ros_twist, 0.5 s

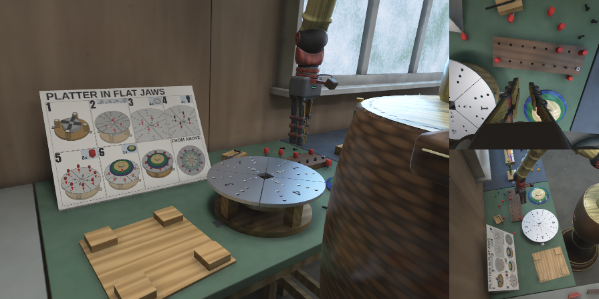R 583 -187 956, -1 0 -100, 27 -96 -1, 22. Camera -98 412 1202, 85 -43 -32, -44 -90 3

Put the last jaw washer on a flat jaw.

twist: {linear: {x: 0.087, y: -0.222, z: -0.004}, angular: {x: 0.01, y: -0.01, z: -0.47}}
gripper: {position: 0.022}
